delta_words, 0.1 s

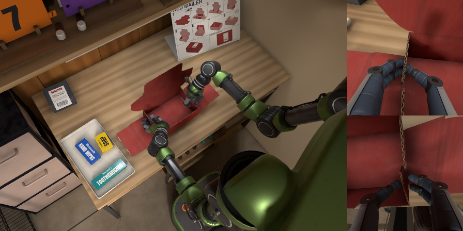R 188 1206 634, 2 100 -5, 80 2 60, 15, tips 0 -17 144, 12 15 146, -12 16 146. L -28 1245 545, -46 65 60, 79 -1 61, 0, tips 0 5 143, 12 -8 146, -12 -9 147. Base. Camera 2094, 7 90 42, 100 -8 0

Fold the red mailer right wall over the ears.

R right 10 up 37 away 19 tipaway 4 tipleft 4 open 49t500471502i500528501m500527501 L right 2 down 10 near 1 tipaway 2 cw 1 tipleft 1t500478487i500522489m500523488 B500500500
